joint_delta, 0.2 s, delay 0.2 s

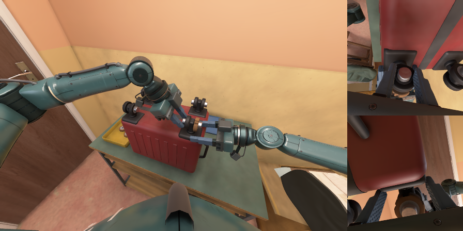R joints 58 68 -77 127 127 -14 -58, 401 -70 273, 31 92 -23, -95 32 0, 68. L joints 91 32 -80 110 97 -67 -36, 417 -17 311, 6 -53 -84, 91 -32 27, 30. Torso joints 374. Base. Head 2 41. Camera 114 3 591, 76 3 -65, 3 -100 0

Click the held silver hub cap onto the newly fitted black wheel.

R504502495502494508505490 L493522506500510495476500 B500500500
